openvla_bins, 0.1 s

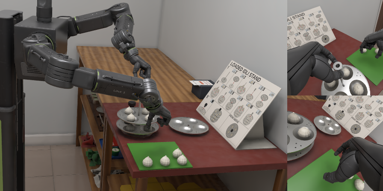R 45 114 1485, -23 83 51, 81 -12 57, 33, tips 13 8 104, 12 70 105, 5 37 62, -8 34 55, -18 33 50. L -8 -52 1599, -9 99 -15, -100 -9 -2, 10, tips 13 -23 104, 13 -54 105, 6 -37 53, -9 -35 47, -18 -35 43. Base. Camera 703, 9 -94 -33

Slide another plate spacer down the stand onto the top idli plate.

128 128 128 128 128 128 103 128 128 128 128 128 128 128 128 128 128 128 128 128 128 128 128 130 129 128 128 128 0 128 128 128 128 128 128 128 128 128 128 128 128 128 128 128 128 128 128
